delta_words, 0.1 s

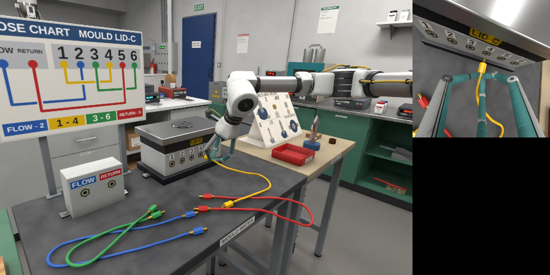R 39 353 810, -25 87 43, 85 -2 52, 5, tips 0 -11 201, 6 5 200, -5 6 200. Base. Camera 429, 1 32 95, 100 -4 0

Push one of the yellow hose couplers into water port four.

R left 7 away 8 cw 1 close 3t500517494i497485497m499492499 B500500500
